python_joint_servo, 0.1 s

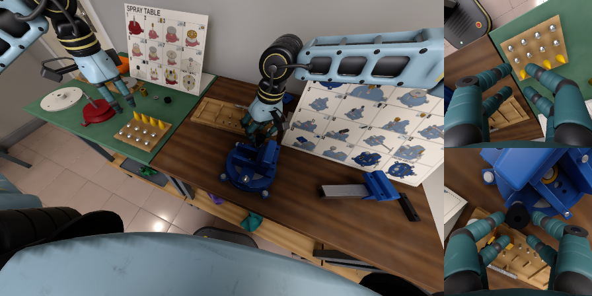R joints 119 21 -113 98 -64 76 130, 441 -40 92, 0 0 -100, -49 87 0, 32, tips 18 -24 131, 19 24 131, -19 19 129, -19 -19 130. L joints 106 77 -81 111 -77 112 89, 400 350 181, 0 0 -100, 62 79 0, 16, tips 19 17 131, 19 -16 131, -19 -16 131, -19 16 131. Torso joints 617. Base. Camera 123 15 455, 55 10 -83, 19 -98 0
right.servo_j([2.082, 0.366, -1.968, 1.718, -1.118, 1.324, 2.260])
right.gripper.move(0.032)
right.move_thumb(0.018, -0.024, 0.131)
right.move_index(0.019, 0.024, 0.131)
right.move_middle(-0.019, 0.019, 0.129)
right.move_ring(-0.019, -0.019, 0.130)
left.servo_j([1.851, 1.336, -1.409, 1.934, -1.344, 1.946, 1.552])
left.gripper.move(0.016)
left.move_thumb(0.019, 0.017, 0.131)
left.move_index(0.019, -0.016, 0.131)
left.move_middle(-0.019, -0.016, 0.131)
left.move_ring(-0.019, 0.016, 0.131)
torso.move(0.617)
base.move(0.000, 0.000, 0.000)

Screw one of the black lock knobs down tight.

right.servo_j([2.027, 0.373, -1.897, 1.736, -1.174, 1.364, 1.728])
right.gripper.move(0.025)
right.move_thumb(0.018, -0.020, 0.131)
right.move_index(0.019, 0.020, 0.131)
right.move_middle(-0.019, 0.019, 0.131)
right.move_ring(-0.019, -0.019, 0.131)
left.move_thumb(0.019, 0.016, 0.131)
